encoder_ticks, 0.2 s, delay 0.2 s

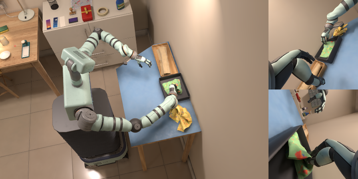R joints 67 22 -36 49 118 -50 -78, 691 -5 66, 50 38 -78, 0 90 44, 0, tips 12 29 106, 17 43 106, 3 41 106. L joints 48 75 -40 127 58 -56 63, 517 198 133, 31 -15 -94, -85 40 -34, 58, tips 13 -4 104, 18 -74 105, 3 -74 105. Torso joints 223. Base. Camera 353 -902 1616, 2 53 -85, 98 -19 -9
2816,2302,1634,2606,3388,1477,1164,0,12,29,106,17,43,106,3,41,106,2592,2904,1597,3491,2706,1407,2769,58,13,-4,104,18,-74,105,3,-74,105,223,0,0,2048

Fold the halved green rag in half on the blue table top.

2830,2320,1587,2611,3336,1470,1209,0,14,44,101,17,34,103,4,35,104,2592,2904,1596,3491,2706,1406,2769,58,12,-4,104,18,-75,105,3,-75,105,223,0,0,2048
